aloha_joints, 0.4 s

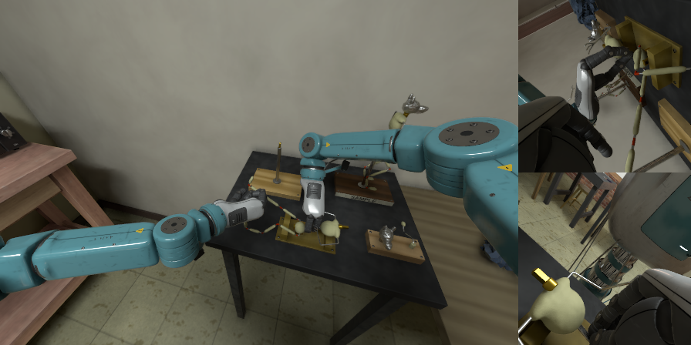R joints 100 23 -121 65 -44 91 51, 458 -190 912, -5 -3 -100, -94 34 3, 0, tips 15 46 124, 21 54 126, 4 53 125. L joints 72 34 -91 120 -13 -38 5, 508 -26 1013, 94 -19 -27, 17 98 -7, 15, tips 15 -25 124, 16 -68 125, 6 -43 74. Torso joints 314. Base. Head -6 40. Camera 149 -8 1380, 76 -8 -64, -10 -99 0
[1.254, 0.601, -1.591, 2.088, -0.221, -0.659, 0.081, 0.16, 0.015, -0.025, 0.124, 0.016, -0.068, 0.125, 0.006, -0.043, 0.074, 1.740, 0.405, -2.103, 1.126, -0.762, 1.584, 0.887, 0.00, 0.015, 0.046, 0.124, 0.021, 0.054, 0.126, 0.004, 0.053, 0.125, 0.314, 0.000, 0.000, 0.000, -0.105, 0.697]

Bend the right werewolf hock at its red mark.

[1.170, 0.622, -1.524, 2.065, -0.327, -0.567, 0.209, 0.16, 0.015, -0.026, 0.124, 0.015, -0.068, 0.125, 0.006, -0.044, 0.073, 1.733, 0.404, -2.106, 1.121, -0.765, 1.580, 0.883, 0.00, 0.016, 0.050, 0.122, 0.021, 0.048, 0.124, 0.004, 0.051, 0.125, 0.313, 0.000, 0.000, 0.000, -0.102, 0.696]
